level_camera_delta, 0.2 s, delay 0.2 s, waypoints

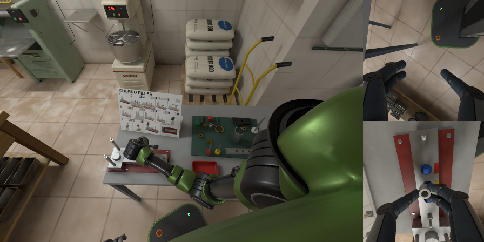R -202 834 359, 2 100 2, -2 2 -100, 11, tips 0 -15 143, 12 15 145, -12 13 145. L -241 839 -78, -11 96 25, 38 27 -88, 70, tips 0 44 145, 12 -43 147, -12 -43 147. Base. Head -28 54. Camera 1737, 0 81 58, 100 0 0

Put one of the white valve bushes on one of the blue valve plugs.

R504518499500501499489t500530482i500473488m500474487 L500500501500500500501t500500500i500500500m500500500 B500500500
